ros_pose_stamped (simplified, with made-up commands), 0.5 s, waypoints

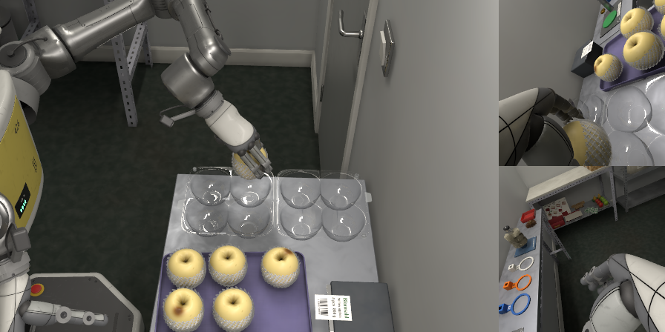R 356 -472 273, 76 -13 -64, -45 -82 -36, 104, tips 9 -10 133, 25 112 135, 7 113 135, -11 113 131. L 599 50 132, 32 21 -92, -66 75 -6, 71, tips 11 -7 134, 26 -94 136, 7 -95 136, -11 -47 60. Base. Camera 580 -837 1023, 2 70 -71, 100 -2 0
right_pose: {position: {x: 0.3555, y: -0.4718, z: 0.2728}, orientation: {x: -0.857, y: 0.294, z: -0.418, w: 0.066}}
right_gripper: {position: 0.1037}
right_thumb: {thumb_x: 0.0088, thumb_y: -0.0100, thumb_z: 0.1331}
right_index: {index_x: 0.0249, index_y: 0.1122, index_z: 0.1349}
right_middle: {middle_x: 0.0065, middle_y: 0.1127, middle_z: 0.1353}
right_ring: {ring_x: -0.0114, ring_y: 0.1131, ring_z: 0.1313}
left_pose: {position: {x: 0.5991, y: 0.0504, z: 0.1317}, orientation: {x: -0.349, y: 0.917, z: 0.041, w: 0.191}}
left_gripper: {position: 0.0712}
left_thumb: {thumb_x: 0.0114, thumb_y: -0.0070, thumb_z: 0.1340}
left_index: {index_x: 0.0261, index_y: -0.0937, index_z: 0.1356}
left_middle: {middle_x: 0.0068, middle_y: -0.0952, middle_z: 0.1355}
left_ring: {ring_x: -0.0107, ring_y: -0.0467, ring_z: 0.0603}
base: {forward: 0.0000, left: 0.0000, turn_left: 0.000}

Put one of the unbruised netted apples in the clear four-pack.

right_pose: {position: {x: 0.3555, y: -0.4729, z: 0.2722}, orientation: {x: -0.857, y: 0.294, z: -0.418, w: 0.065}}
left_pose: {position: {x: 0.5989, y: 0.0554, z: 0.1292}, orientation: {x: -0.352, y: 0.915, z: 0.046, w: 0.193}}
left_gripper: {position: 0.0567}
left_thumb: {thumb_x: 0.0124, thumb_y: -0.0278, thumb_z: 0.1329}
left_index: {index_x: 0.0247, index_y: -0.0851, index_z: 0.1356}
left_middle: {middle_x: 0.0067, middle_y: -0.0847, middle_z: 0.1338}
left_ring: {ring_x: -0.0107, ring_y: -0.0468, ring_z: 0.0603}
base: {forward: 0.0001, left: 0.0001, turn_left: 0.000}
